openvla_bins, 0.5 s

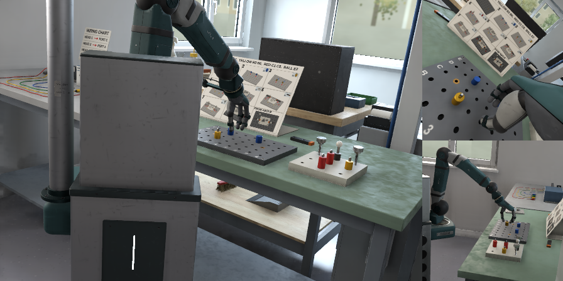R 83 -47 1440, -10 95 29, 61 -17 77, 31, tips 15 24 124, 22 69 125, 4 70 125. Base. Camera 1272, 9 -96 -28

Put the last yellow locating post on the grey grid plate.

211 140 80 125 180 145 77 128 128 128 128 128 128 128 128 128 128 128 128
